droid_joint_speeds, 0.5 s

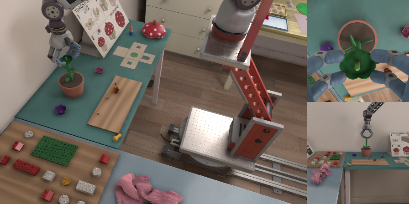R joints -30 69 52 0 59 140, 792 372 203, -1 0 -100, -35 -94 0, 36, tips 18 -26 130, 18 25 130, -18 26 130, -18 -26 130. Torso joints 601. Camera 236 1086 938, 13 -64 -76, -95 -29 8

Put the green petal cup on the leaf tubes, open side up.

[0.00, 0.02, -0.01, 0.00, -0.01, 0.00, 0.73, 0.000, 0.000, 0.000, 0.000, 0.000, 0.000, 0.000, 0.000, 0.000, 0.000, 0.000, 0.000, 0.000]
